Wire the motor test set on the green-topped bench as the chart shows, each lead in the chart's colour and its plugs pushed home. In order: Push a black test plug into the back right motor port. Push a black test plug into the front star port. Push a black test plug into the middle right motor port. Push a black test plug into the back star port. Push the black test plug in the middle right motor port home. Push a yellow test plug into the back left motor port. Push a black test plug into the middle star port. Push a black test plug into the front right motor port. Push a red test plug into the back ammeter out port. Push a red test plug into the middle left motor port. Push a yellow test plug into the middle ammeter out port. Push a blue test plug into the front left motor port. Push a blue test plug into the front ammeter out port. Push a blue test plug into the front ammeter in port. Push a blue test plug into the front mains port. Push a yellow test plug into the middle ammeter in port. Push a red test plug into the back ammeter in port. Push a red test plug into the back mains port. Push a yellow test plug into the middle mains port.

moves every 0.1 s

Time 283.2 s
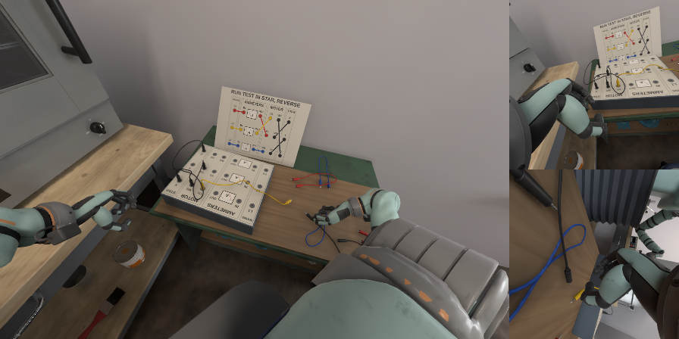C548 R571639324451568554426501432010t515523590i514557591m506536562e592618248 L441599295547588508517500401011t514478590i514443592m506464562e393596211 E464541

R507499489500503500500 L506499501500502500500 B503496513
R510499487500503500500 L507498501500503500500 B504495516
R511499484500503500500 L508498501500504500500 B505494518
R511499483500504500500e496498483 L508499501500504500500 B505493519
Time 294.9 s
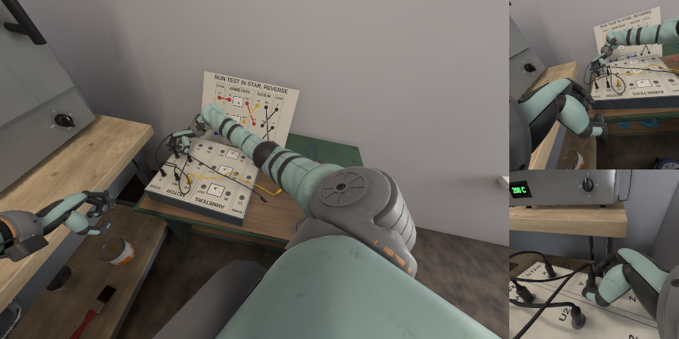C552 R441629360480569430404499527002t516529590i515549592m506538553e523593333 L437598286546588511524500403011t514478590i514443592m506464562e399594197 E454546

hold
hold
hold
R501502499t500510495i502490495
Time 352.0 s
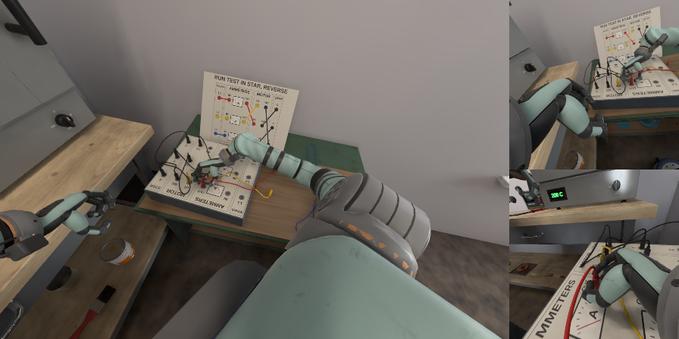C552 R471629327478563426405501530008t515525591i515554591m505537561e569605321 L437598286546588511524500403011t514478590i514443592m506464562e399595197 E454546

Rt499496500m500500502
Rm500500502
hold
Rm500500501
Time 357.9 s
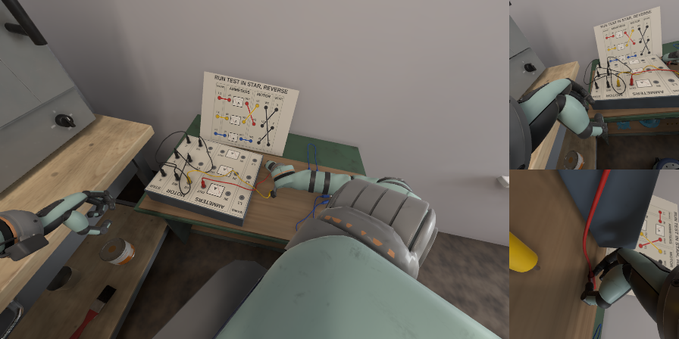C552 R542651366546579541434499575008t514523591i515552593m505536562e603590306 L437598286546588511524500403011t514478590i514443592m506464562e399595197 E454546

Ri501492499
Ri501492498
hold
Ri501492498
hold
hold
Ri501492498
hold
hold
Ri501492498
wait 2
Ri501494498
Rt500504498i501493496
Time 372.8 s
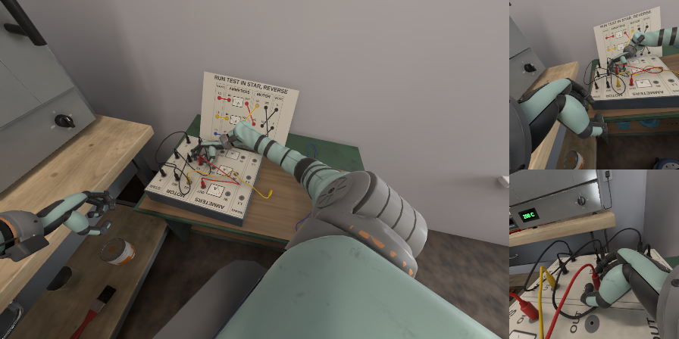C552 R464629352462552424409495542012t514522591i514557592m506537562e556602328 L437598286546588511524500403011t514478590i514443592m506464562e399595197 E454546

hold
hold
R501496501
R504489507
R509481512
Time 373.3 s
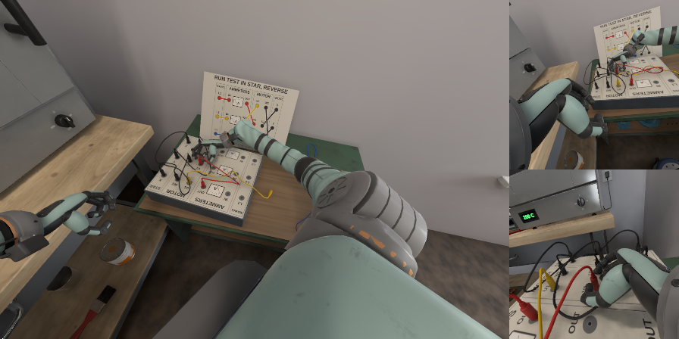C552 R464628354462552424409495542012t514522591i514557592m506537562e556601329 L437598286546588511524500403011t514478590i514443592m506464562e399595196 E454546

R516470511504500498500
R524464504509500495500
R536473492515500491500
R545485482519499489500
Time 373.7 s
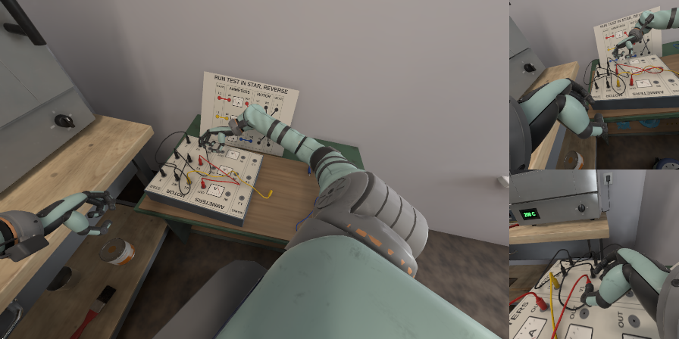C552 R475616355466565432409497542012t514522591i514557592m506537562e570591332 L437598286546588511524500403011t514478590i514443592m506464562e399595196 E454546

R549492478520499488500
R550496477521498488500
R550497476521498488500
R550497476521498488500e544466475
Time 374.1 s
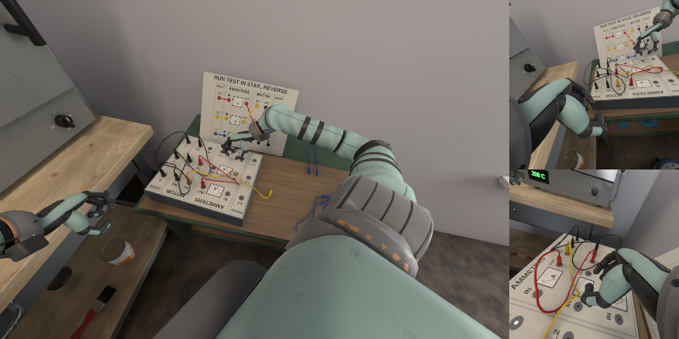C552 R495615348479586454409499541012t514522591i514557592m506537562e593576325 L437598286546588511524500403011t514478590i514443592m506464562e399595196 E454546

R549498475521497488500e538474470
R549499475522497487500e537482463
R550499476522497488500e534492455
R547504478521497488500
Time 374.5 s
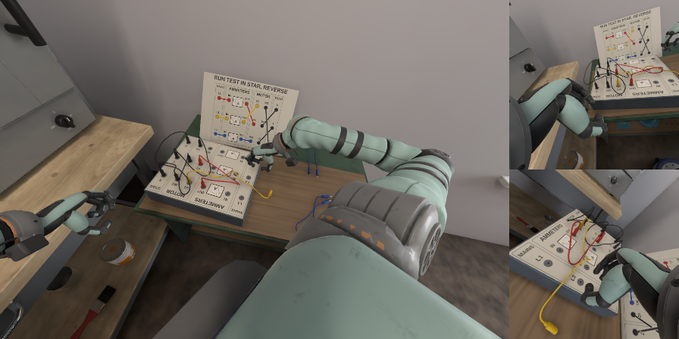C552 R520615338498599490407502538012t514522591i514557592m506537562e611568307 L437598286546588511524500403011t514478590i514443592m506464562e399595197 E454546

R535520483517498489500
R521534489513499492500
R511537494509499494500
R507532496507499496500e497526481
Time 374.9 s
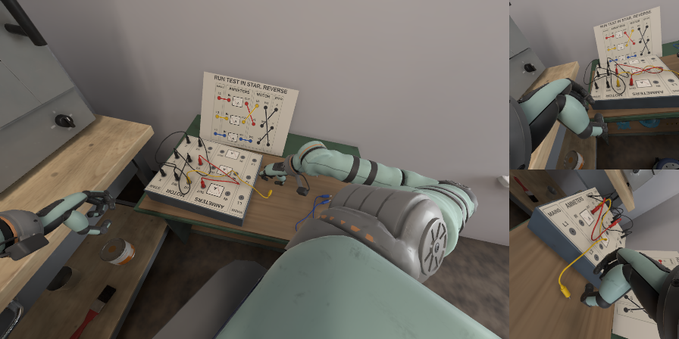C552 R531628334510599511407506536012t514522591i514557592m506537562e615576293 L436598286546588511524500403011t514478590i514443592m506464562e398595197 E454546

R505524497505499497500e497522484
R503516496503499498500
R501507497
hold
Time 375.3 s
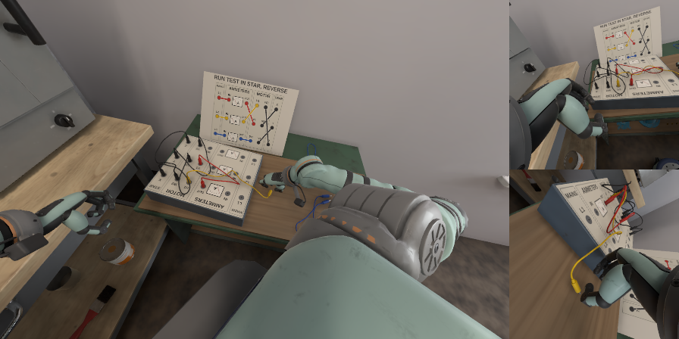C552 R532636333513598516407506535012t514522591i514557592m506537562e614582288 L437598286546588511524500403011t514478590i514443592m506464562e398595197 E454546

hold
R502509502499501500500
R503519504497502501500
R503523504497502501500
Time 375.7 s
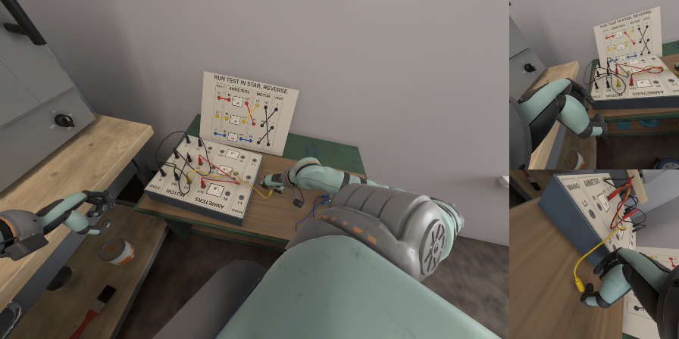C552 R533640334513598514407507537012t514522591i514557592m506537562e614584287 L437598286546588511524500403011t514478590i514443592m506464562e399595197 E454546

R503523503498502501500
R502519502
R502513501
R501506500
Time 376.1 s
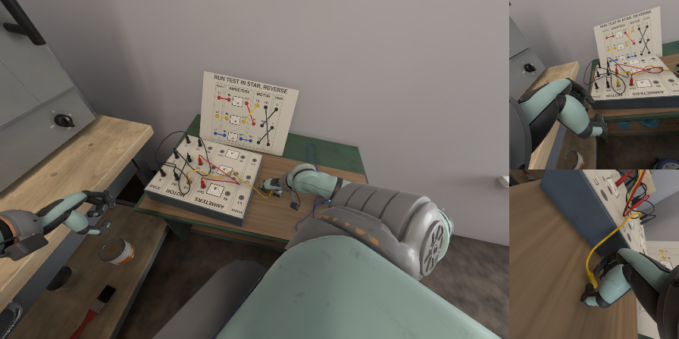C552 R534650335512599512408507538012t514522591i514557592m506537562e612588286 L437598286546588511524500403011t514478590i514443592m506464562e399595197 E454546

hold
hold
Rt501503500i501497500
Rt501505500i501495500
Ri501495500
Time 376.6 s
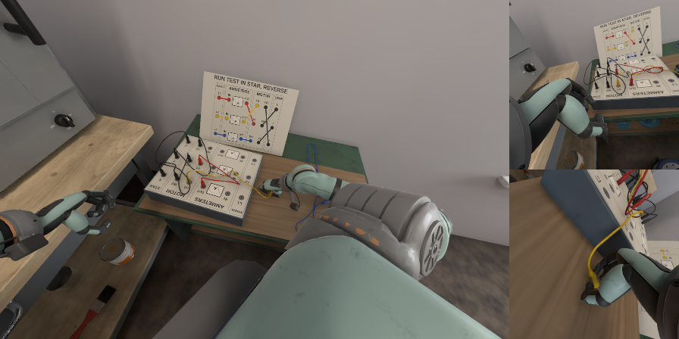C552 R534650335512599512408507538007t515525591i515553592m506537562e612589286 L437598286546588511524500403011t514478590i514443592m506464562e399595197 E454546

Ri500495500
Ri500495500
Rt500502500i500495500
Ri500499500
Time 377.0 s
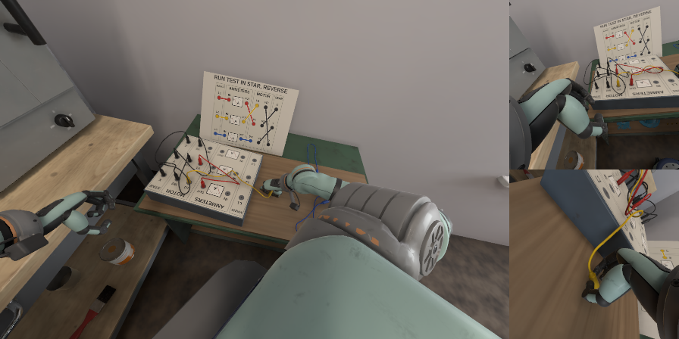C552 R534650335512599512408507538003t515527591i515549592m506537562e612589286 L437598286546588511524500403011t514478590i514443592m506464562e399595197 E454546

Rt500501498i501497498
Rt500505496i501494496m500500497
Rt501508495i502490494
Ri502492495
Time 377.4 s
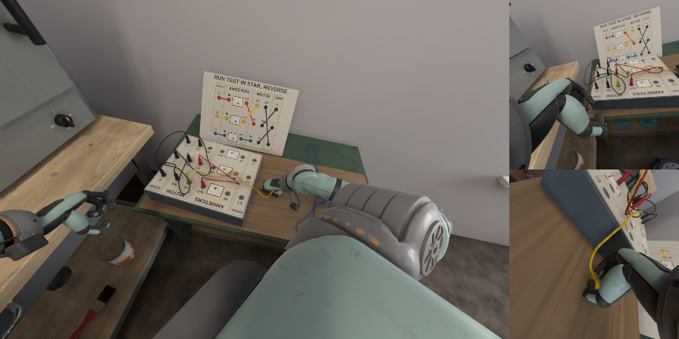C552 R534650335512599512408507538001t515528589i516547591m506537560e612588286 L437598286546588511524500403011t514478590i514443592m506464562e399595197 E454546

Rt501509496i502491496m500500497
hold
Rm500500497
Ri499491495m500500497
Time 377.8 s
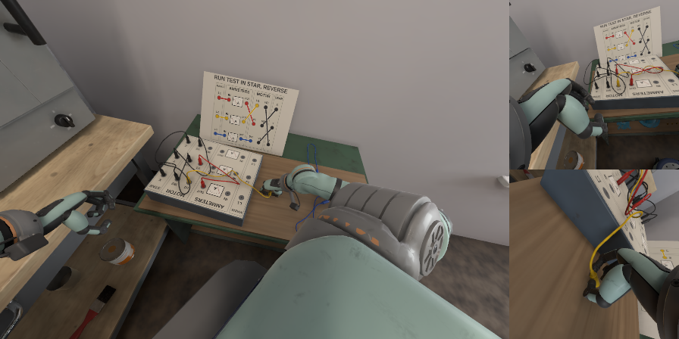C552 R534650335512599512408507538000t514529589i519546592m506537557e612588286 L437598286546588511524500403011t514478590i514443592m506464562e399595197 E454546

hold
Rt502507498m500500498
Rt501503499i499495497m499500500
Rt500499500i500501500m500500501
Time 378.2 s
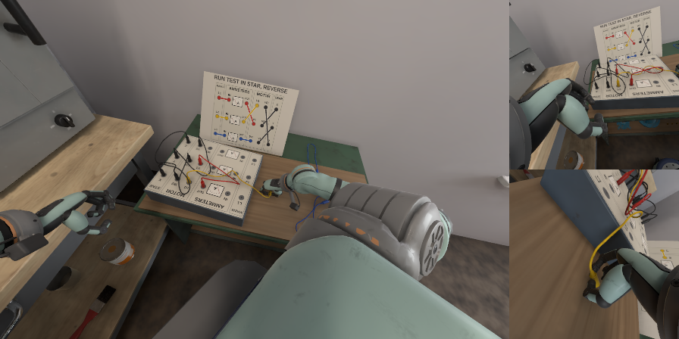C552 R534650335512599512408507538001t514528589i519546592m505537555e612588286 L437598286546588511524500403011t514478590i514443592m506464562e399595197 E454546

hold
Rt500499500i501502500
Rt500498500i501502499
Rt500496500i500505499m500500502
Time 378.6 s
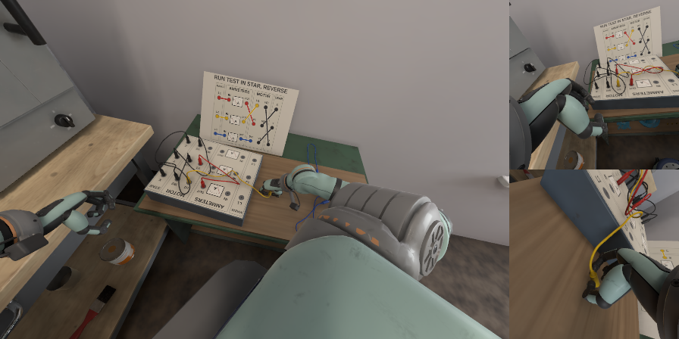C552 R534650335512599512408507538004t514526589i520549591m506537556e612589286 L437598286546588511524500403011t514478590i514443592m506464562e399595197 E454546

Rt500495501i498506500m500500504
Rt500497501i497505501m500500505
Rt501500501i497503500m500500504
Ri498501500
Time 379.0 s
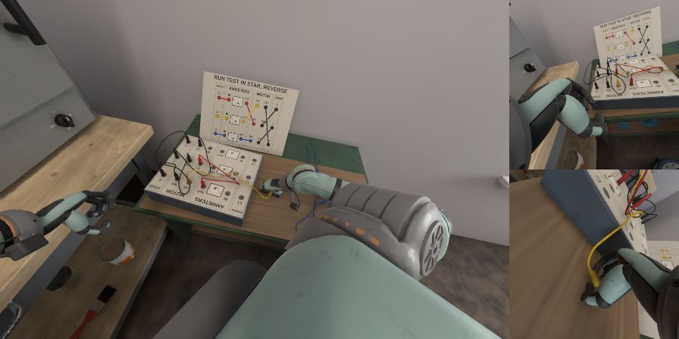C552 R534650335512599512408507538010t514523590i517555592m506536561e612588286 L437598286546588511524500403011t514478590i514443592m506464562e399595197 E454546

Ri498500500m500500502
Rt500501500
R501497499
R501496500
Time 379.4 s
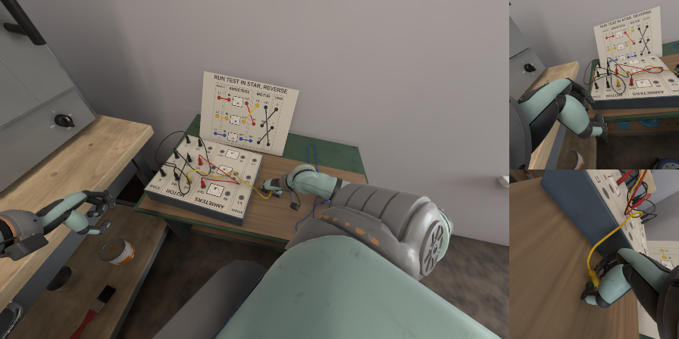C552 R534650335512599512408507538009t515524590i515555592m506536562e612588286 L437598286546588511524500403011t514478590i514443592m506464562e399595197 E454546

R500496500
hold
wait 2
Rt500504500i500495500
hold
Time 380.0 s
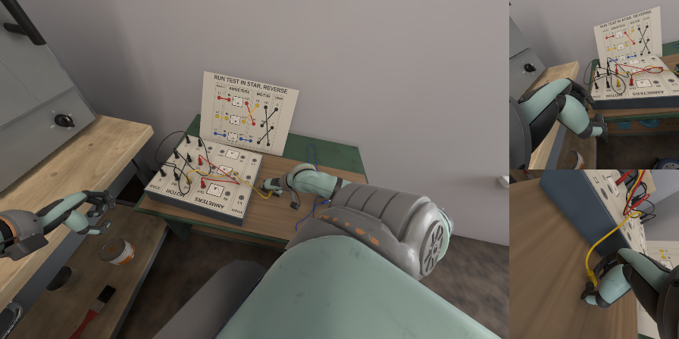C552 R534649336512599512408507538008t515525590i515554592m506536562e612588286 L437598286546588511524500403011t514478590i514443592m506464562e399595197 E454546

Rt500504500i500495500
Ri501495500
Ri501495500
Rt500498500i500498499
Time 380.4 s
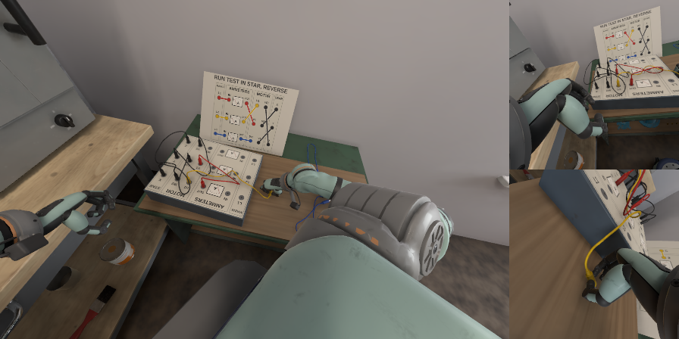C552 R534649336512599512408507538002t515528591i515548593m506536562e612588286 L437598286546588511524500403011t514478590i514443592m506464562e399595197 E454546

Rt501503498i501496497m500500498
Rt501507496i501493495m500500497
Rt501509495i502492495
Rt501511495i502490495m500500497
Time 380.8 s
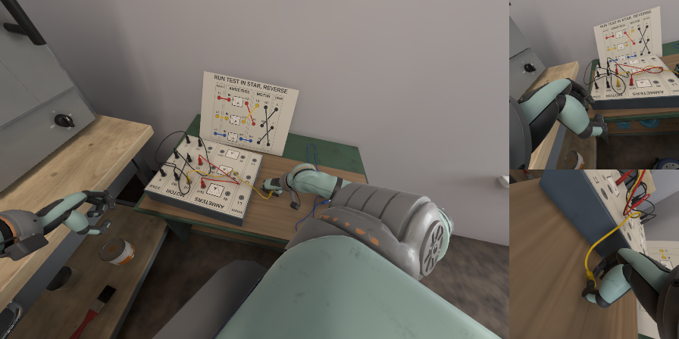C552 R534649336512599512408507538002t515527590i515548592m506537560e612588286 L437598286546588511524500403011t514478590i514443592m506464562e399595197 E454546

Rm500500497
Rt500507497i500493496
Rt500504498i498495497m500500497
hold
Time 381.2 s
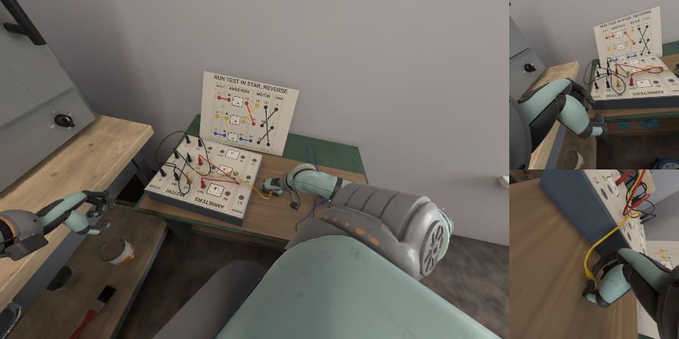C552 R534649336512599512408507538002t515528590i517547592m506537557e612588286 L437598286546588511524500403011t514478590i514443592m506464562e399595197 E454546

Rt501503499i500496498
Rt500502499i501499499m500500501
Rt500501500i501500500
Rt500499500i501502500
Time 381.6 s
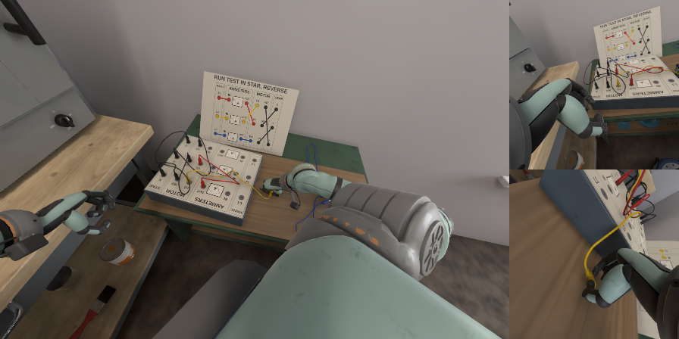C552 R534649336512599512408507538002t515527590i516548592m506537556e612588286 L437598286546588511524500403011t514478590i514443592m506464562e399595197 E454546

Rt500498500i500502500
Rt500497500i501503500
Rt500496500i501504500
Rt500498500i499505500m500500503
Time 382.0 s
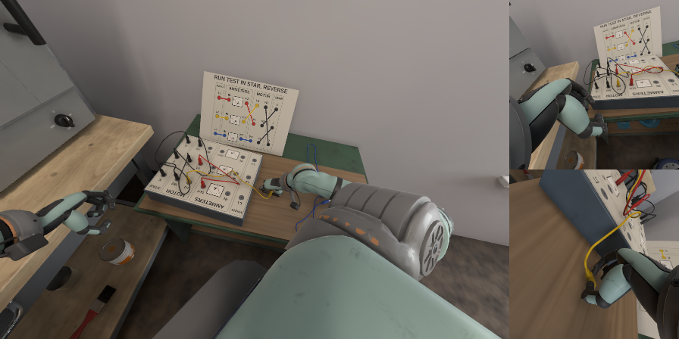C552 R534649336512599512408507538007t515524590i517551592m506537556e612588286 L437598286546588511524500403011t514478590i514443592m506464562e399595197 E454546

Rt499500500m500500504
Rt500501500m500500504
Ri499500499m500500503
hold
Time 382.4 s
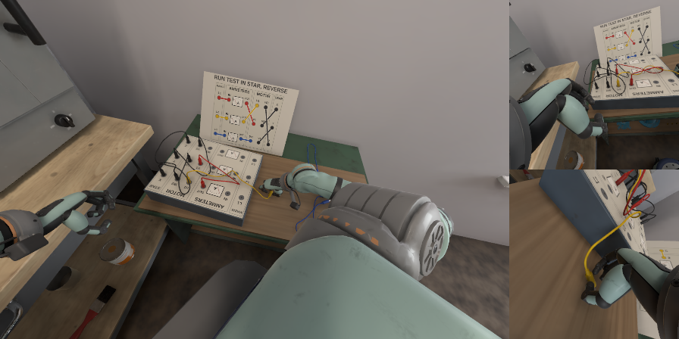C552 R534649336512599512408507538008t515524590i515554592m506536561e612588286 L437598286546588511524500403011t514478590i514443592m506464562e399595197 E454546

Ri499500500
R500499499
R500500499
hold
hold
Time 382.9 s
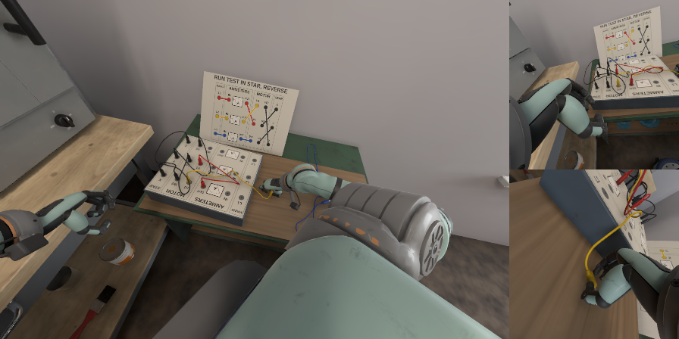C552 R534650336512599512408507538008t515524590i515554592m506536562e612588286 L437598286546588511524500403011t514478590i514443592m506464562e399595197 E454546

Rt500502501i500497500
Rt500505500i501495500
Rt500504500i501495500
Rt500503500i501495500
Ri500495500
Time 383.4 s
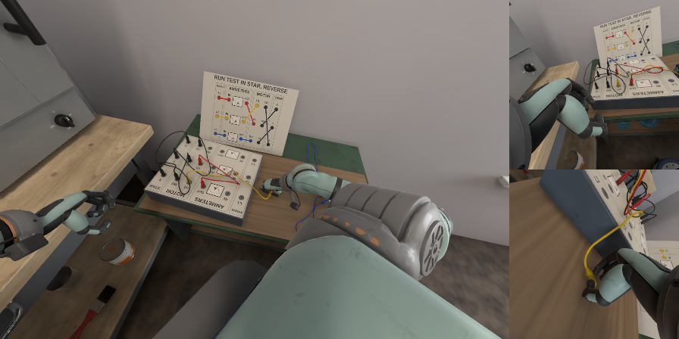C552 R534650336512599512408507538002t515528591i516549592m506536562e612588286 L437598286546588511524500403011t514478590i514443592m506464562e399595197 E454546

Rt500498499i500498499
Rt500503497i500496496m500500499
Rt501507496i502493495m500500497
Rt501509496i502493496
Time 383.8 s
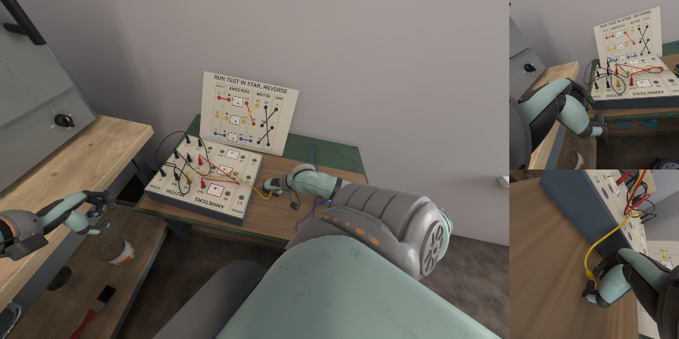C552 R534650336512599512408507538002t515527590i516548591m506537561e612588286 L437598286546588511524500403011t514478590i514443592m506464562e399595197 E454546

Rt501510496i502491496m500500497
Rm500500497
Ri500490495
R500499499t501510495m500500497
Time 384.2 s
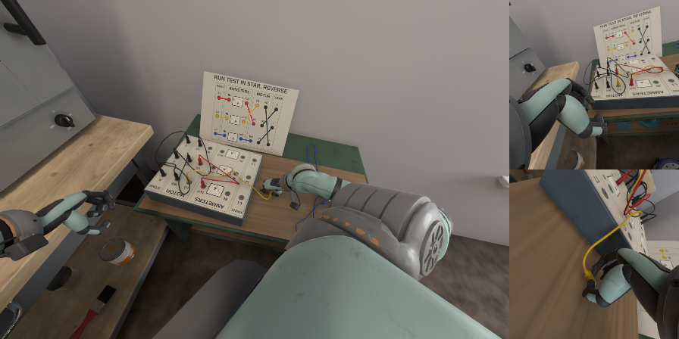C552 R534650336512599512408507538001t515528590i518548592m506537557e612588286 L437598286546588511524500403011t514478590i514443592m506464562e399595197 E454546

hold
hold
Rt501508496i501492495m500500498
Rt501505498i501495498
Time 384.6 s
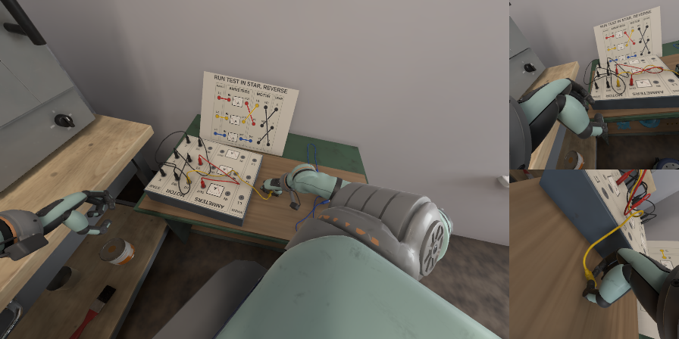C552 R534650336512599512408507538002t515528590i515548592m506537554e612588286 L437598286546588511524500403011t514478590i514443592m506464562e399595197 E454546

Rm500501498
hold
Rt501504498
Rt500502499i500498499
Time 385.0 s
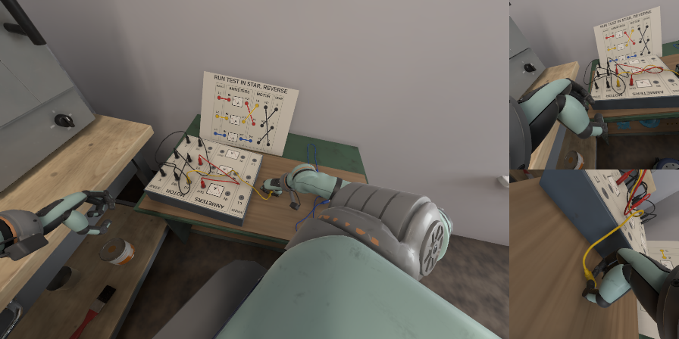C552 R534650336512599512408507538002t515528591i515547592m506538553e612588286 L437598286546588511524500403011t514478590i514443592m506464562e399595197 E454546

Rt500499500i500501500m500499501
hold
Rt500498500i500502500
Rt500497500i500503500
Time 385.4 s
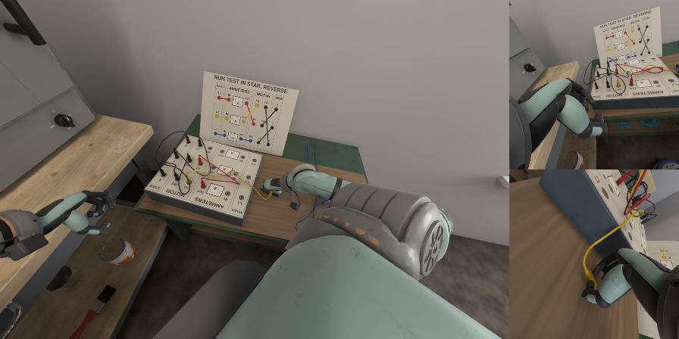C552 R534650336512599512408507538004t515526591i515549592m506537554e612588286 L437598286546588511524500403011t514478590i514443592m506464562e399595197 E454546

Rt500496500i499504500
Rt500495500i499507500m500500504
Rt499498500m500500505
Rt500499500i500503499m500500505
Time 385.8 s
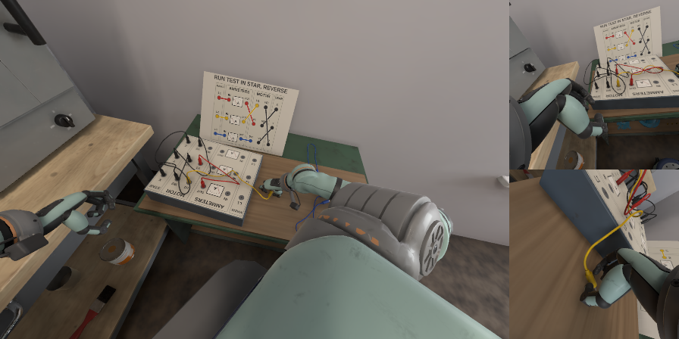C552 R534650336512599512408507538011t515522590i514555592m506536557e612588286 L437598286546588511524500403011t514478590i514443592m506464562e399595197 E454546

Rm499500505
hold
hold
Rm500500501
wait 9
R501500498t500502500i500498500
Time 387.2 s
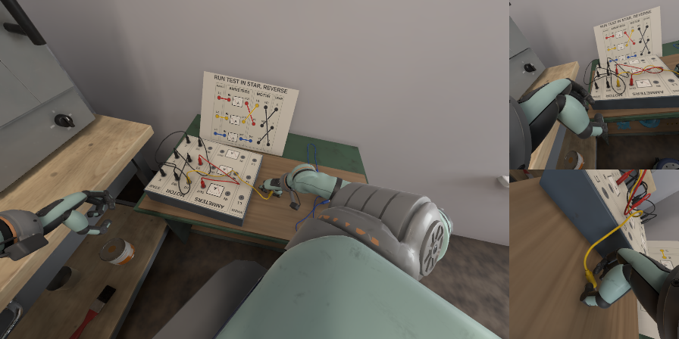C552 R534650336512599512408507538011t515522590i515556591m505536562e612588286 L437598286546588511524500403011t514478590i514443592m506464562e399595197 E454546

R501501497t500505500i500495500
R501500498
Ri501495500
Rt500502500i501495500
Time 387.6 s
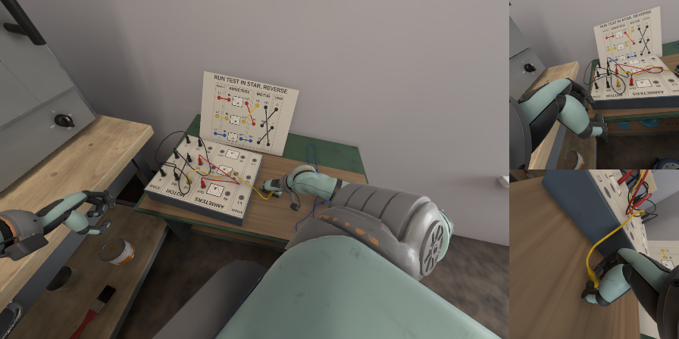C552 R534650335512599512408507538005t515526591i515551592m505536562e612588286 L437598286546588511524500403011t514478590i514443592m506464562e399595197 E454546

Rt500502500i501495500
Rt500498500i500499500
Rt500501498i500497498
Rt501506496i501494496m500500498
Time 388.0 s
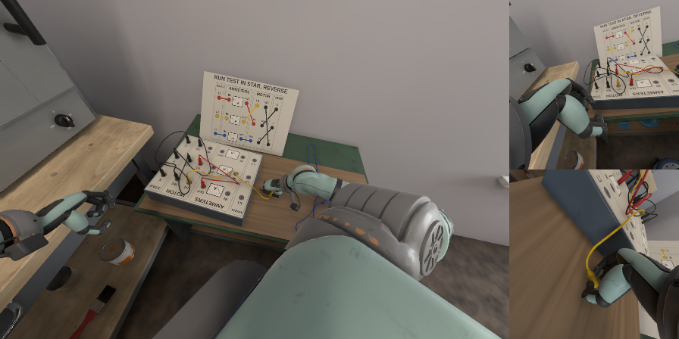C552 R534650335512599512408507538004t515526591i515549592m505536562e612588286 L437598286546588511524500403011t514478590i514443592m506464562e399595197 E454546

Rt501509495i502492495m500500497
hold
Rt501509497i501491496m500500497
hold
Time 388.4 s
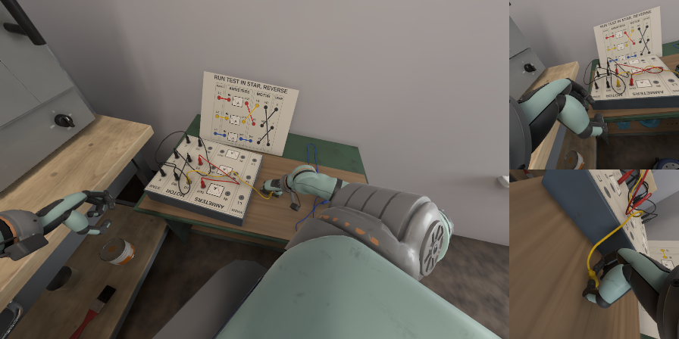C552 R534650335512599512408507538001t515528589i517547591m505536559e612588286 L437598286546588511524500403011t514478590i514443592m506464562e399595197 E454546

Rm500500497
Ri502491495
R500497499
R500488499499500500500m500500498
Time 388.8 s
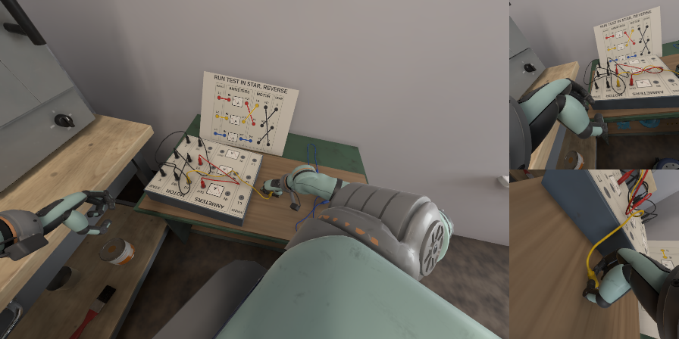C552 R534650335512599512408507538001t515528589i516547592m505536556e612588286 L437598286546588511524500403011t514478590i514443592m506464562e399595197 E454546

R500476499498500501500
R498463501495501502500e507478514
R495453502492502504500m500501498e505469522
R493448503489503505500e504461527
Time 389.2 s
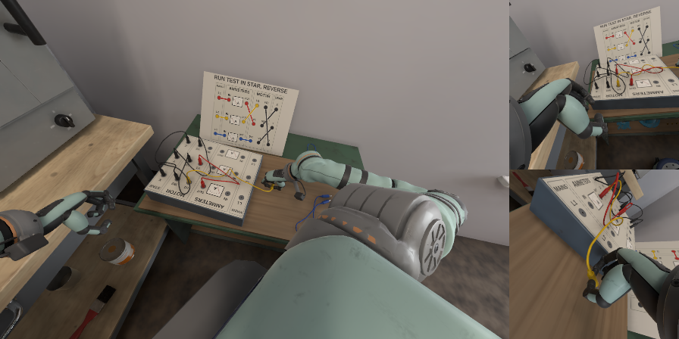C552 R533635336509600504408506539001t514528589i517547592m505537554e615578292 L436598286546588511524500403011t514478590i514443592m506464562e399595197 E454546

R491446503487503506500e501461526
R484450505485503508500
R476458507482504509500
R465475510479504510500
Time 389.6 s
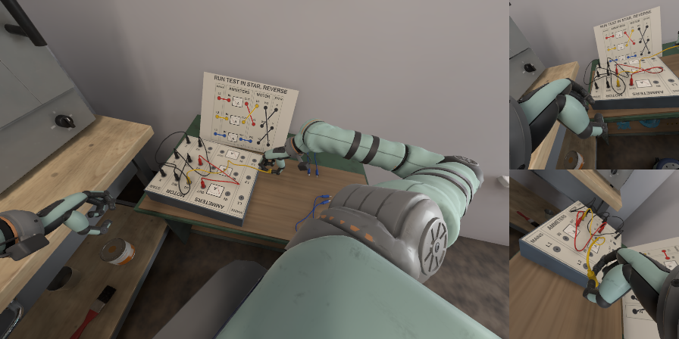C552 R525615337498598481410506543001t514528589i517547592m505537553e613563305 L436598286546588511524500403011t514478590i514443592m506464562e399595197 E454546

R455491514478505512500
R452499518478506512500e467510541
R452502521478506513500e464525535
R454504525479506514500e462538528
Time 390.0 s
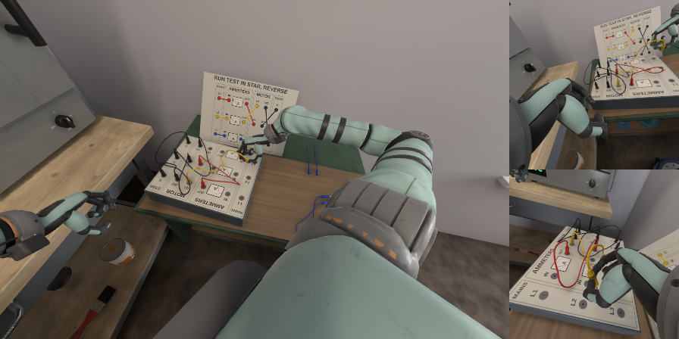C552 R504613344479584449412507547001t514528589i517547592m505537553e599567323 L436598286546588511524500403011t514478590i514443592m506464562e399595197 E454546

R455507527480506514500e459546521
R457513523481505513500e456548514
R461518515483505511500t503508497i500491494m500501500
R469522502488504508500
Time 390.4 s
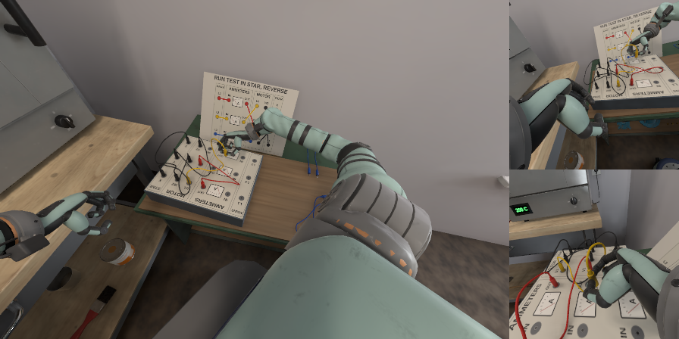C552 R485618354461559429415506552001t515528590i516547591m505537553e581586329 L437598286546588511524500403011t514478590i514443592m506464562e399595196 E454546

R477523491493503505500
R483516488497502503500
R487506489
R492501493
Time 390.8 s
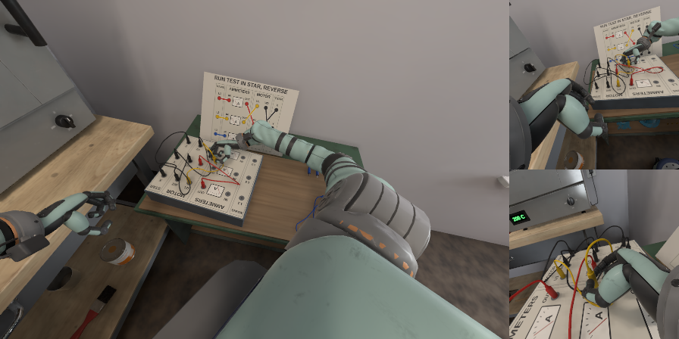C552 R477625350457552426416505553002t516528590i516547591m505538553e575594328 L437598286546588511524500403011t514478590i514443592m506464562e399595196 E454546

R497499497500500500500
hold
hold
hold
hold
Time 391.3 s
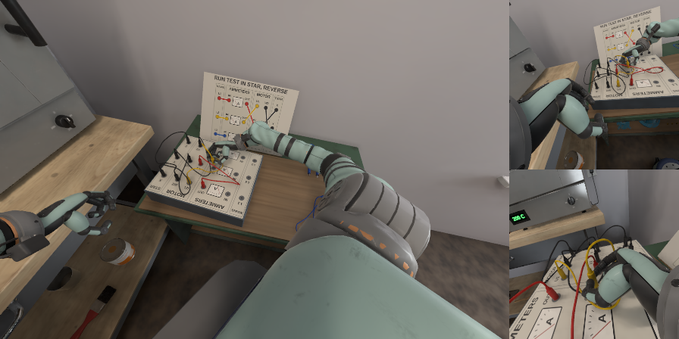C552 R476625350457552426416505553002t516528590i516547591m505538553e574594328 L437598286546588511524500403011t514478590i514443592m506464562e399595197 E454546

R500502498500500507500
R500505498500500512500
R500503499500501509500
R500500499
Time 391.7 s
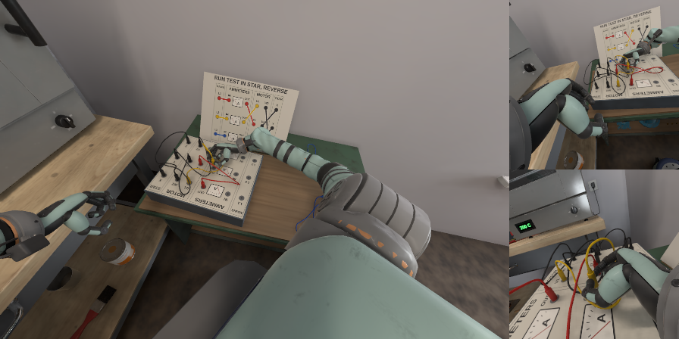C552 R476627350451546426416495554002t516528590i516547591m505538553e573600324 L437598286546588511524500403011t514478590i514443592m506464562e399595196 E454546

hold
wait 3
R500498498
R500498498500499500500
hold
